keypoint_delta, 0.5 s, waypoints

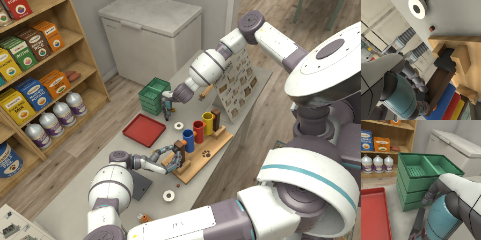R -148 1033 967, -27 96 -9, -33 0 95, 50, tips 22 10 153, 22 106 155, 8 54 93. L -82 924 600, 69 0 72, -62 -49 60, 18, tips 22 -36 153, 33 -74 155, 9 -75 154. Base. Camera 1907, -4 76 65, 100 6 0

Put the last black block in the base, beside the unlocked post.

R501506500500500497497499505i500500500m500500500 L500500500510507491491492509t502480494i498509497m500510496 B500500500
